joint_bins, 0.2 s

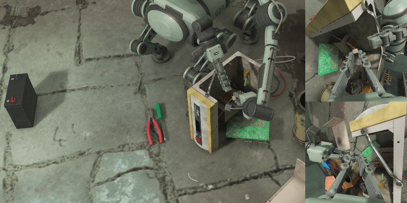R joints 40 -18 -87 68 -151 55 120, 377 386 316, 19 55 -81, -47 -68 -57, 17. L joints 25 43 -20 38 79 -114 -60, 363 433 263, -46 -66 -59, -33 -49 81, 15. Torso joints 24. Camera 1375 1085 1668, -44 -49 -76, -65 75 -11

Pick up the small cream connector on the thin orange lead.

125 125 127 116 128 119 124 37 127 129 129 130 129 127 130 0 128
